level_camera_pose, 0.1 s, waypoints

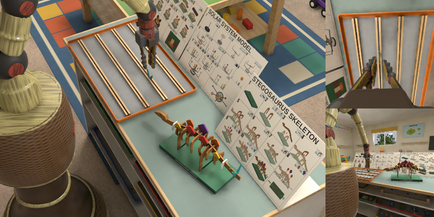R -75 1369 1519, 0 100 -1, -88 -1 -48, 20. Camera 1466, -1 74 67, 100 1 0
R481842630500600499412499452020

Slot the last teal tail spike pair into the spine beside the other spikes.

R481846630500600500412500452020
